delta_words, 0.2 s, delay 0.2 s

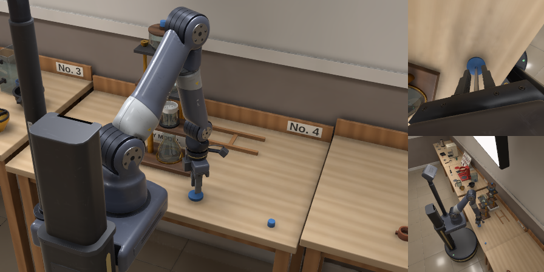R 15 1092 1375, 1 100 0, 31 0 -95, 27. Base. Camera 1878, 2 55 84, 100 -4 0

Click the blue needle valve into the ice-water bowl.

R up 1 near 1 close 27 B500500500
